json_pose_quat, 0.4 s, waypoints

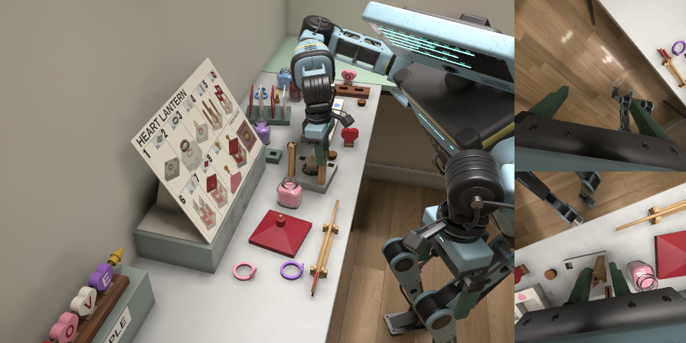R 415 -131 118, -11 8 -99, 60 80 0, 33. L 418 436 268, 0 0 -100, 0 -100 0, 110. Base. Camera 803 856 889, -16 -77 -61, -97 22 -3
{"right": {"position": [0.415, -0.131, 0.118], "rotation": [0.067, -0.317, -0.946, -0.021], "gripper": 0.033}, "left": {"position": [0.418, 0.436, 0.268], "rotation": [0.000, -1.000, -0.001, 0.000], "gripper": 0.110}, "base": [0.000, 0.000, 0.000]}

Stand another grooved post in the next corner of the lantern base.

{"right": {"position": [0.435, -0.157, 0.183], "rotation": [0.066, -0.388, -0.919, -0.025]}}
